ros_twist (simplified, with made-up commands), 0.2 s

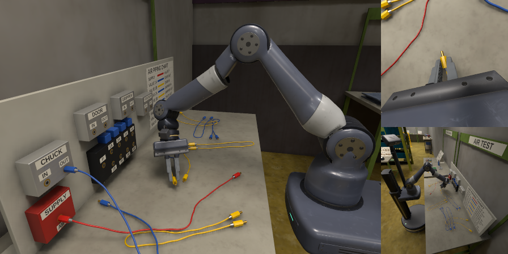R 537 40 35, -23 45 -86, 88 47 0, 13. Base. Camera 343 639 458, 21 -91 -37, -97 -22 0

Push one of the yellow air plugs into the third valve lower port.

twist: {linear: {x: 0.000, y: -0.001, z: 0.097}, angular: {x: 0.00, y: 0.00, z: 0.00}}
gripper: {position: 0.000}
cmd_vel: {linear: {x: 0.000, y: 0.000}, angular: {z: 0.00}}
